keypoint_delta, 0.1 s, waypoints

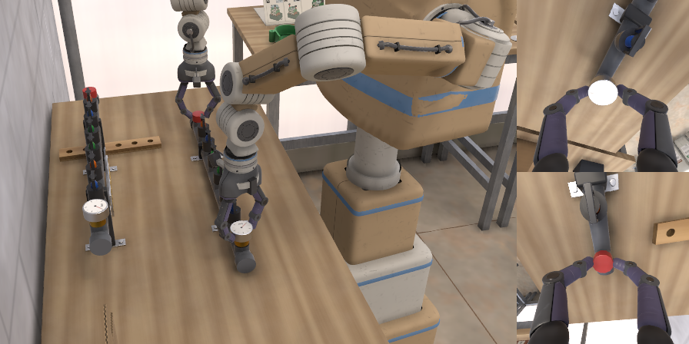R -148 772 1412, 0 100 0, -100 0 -7, 26, tips 0 -21 146, 0 21 146. L -27 760 928, 0 100 0, 73 0 69, 36, tips 0 27 146, 0 -26 146. Base. Camera 840, 0 56 83, 100 -1 0

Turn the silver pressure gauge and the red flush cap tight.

R499500501486501498515500501t500523490i500467485 L500499499489500490510500511t500475491i500534485 B500500501
